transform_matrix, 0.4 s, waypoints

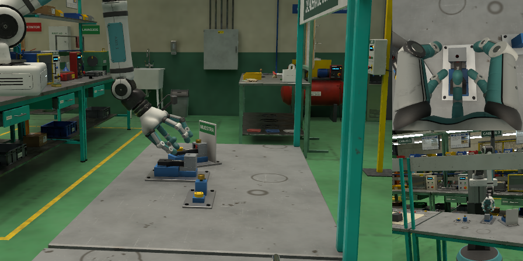R 569 65 105, 65 -17 -74, -75 -32 -58, 51, tips 0 -60 147, 57 -19 146, 18 24 147, 6 -8 119, -29 -9 147. Base. Camera 271 -1559 432, 22 96 -16, 98 -22 0
matrix: 0.143 -0.750 0.646 0.569 -0.932 -0.321 -0.166 0.065 0.332 -0.578 -0.745 0.105; gripper: 0.051; thumb: 0.000 -0.060 0.147; index: 0.057 -0.019 0.146; middle: 0.018 0.024 0.147; ring: 0.006 -0.008 0.119; little: -0.029 -0.009 0.147
base: 0.000 0.000 0.000

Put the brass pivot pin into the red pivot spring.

matrix: 0.155 -0.826 0.542 0.576 -0.958 -0.258 -0.121 0.011 0.240 -0.501 -0.832 0.127; gripper: 0.057; thumb: 0.000 -0.043 0.147; index: 0.040 -0.013 0.146; middle: 0.020 0.026 0.147; ring: -0.019 0.026 0.146; little: -0.032 -0.010 0.147
